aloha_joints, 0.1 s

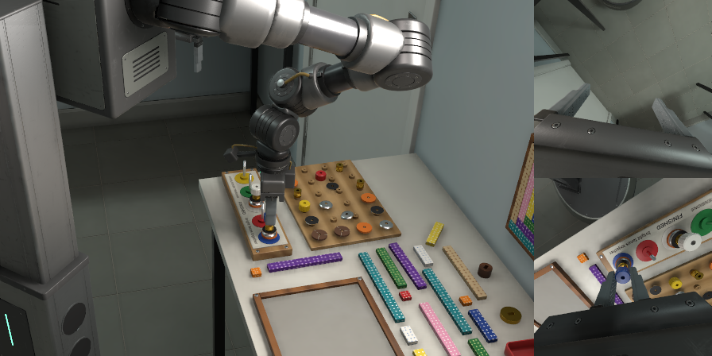R joints 66 44 -123 122 -53 -40 -139, 283 -291 85, 0 0 -100, 88 48 0, 25. L joints 38 -6 -6 64 -3 -103 11, 633 172 170, 0 0 -100, 0 100 0, 110. Torso joints 890. Camera -801 -832 1010, 73 37 -57, 48 -88 3
[0.670, -0.098, -0.105, 1.122, -0.050, -1.798, 0.192, 1.00, 1.146, 0.767, -2.145, 2.132, -0.922, -0.698, -2.425, 0.22, 0.890]

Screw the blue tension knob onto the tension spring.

[0.670, -0.098, -0.105, 1.122, -0.050, -1.798, 0.192, 1.00, 1.133, 0.766, -2.143, 2.114, -0.905, -0.699, -2.447, 0.00, 0.890]
